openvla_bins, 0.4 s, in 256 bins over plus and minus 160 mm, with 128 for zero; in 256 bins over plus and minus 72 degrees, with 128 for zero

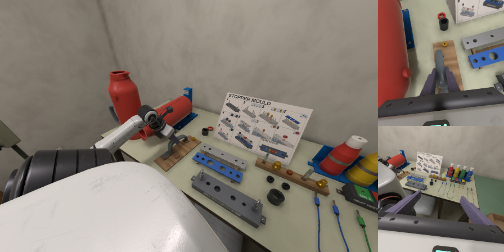R 271 245 -196, 31 -2 95, 92 25 -29, 128. L -78 81 706, 33 49 81, 75 39 -54, 27. Base. Head 54 35. Camera 546, 0 -82 -57

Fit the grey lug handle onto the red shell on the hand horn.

128 128 128 128 128 128 255 129 100 115 128 128 128 1 128 128 128 128 128
